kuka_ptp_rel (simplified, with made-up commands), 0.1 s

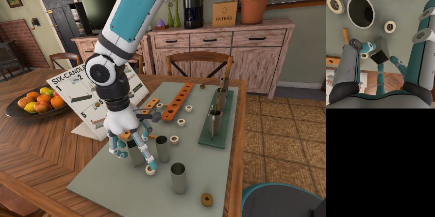R joints -31 55 83 0 43 -25, 586 317 95, 0 0 -100, 56 83 0, 50, tips 0 -32 146, 111 -36 131, 20 28 146, -19 27 146, -113 -37 129. Torso joints 756. Base. Camera 275 525 455, 52 -64 -56, -82 -56 -12

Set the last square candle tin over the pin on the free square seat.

PTP_REL {A1 0.00, A2 0.03, A3 -0.05, A4 0.00, A5 0.02, A6 0.00}
GRIP(42.7)
SET_thumb({thumb_x 0.0, thumb_y 4.0, thumb_z -0.2})
SET_middle({middle_x -2.3, middle_y -2.2, middle_z 0.0})
SET_ring({ring_x 2.3, ring_y -2.5, ring_z -0.2})
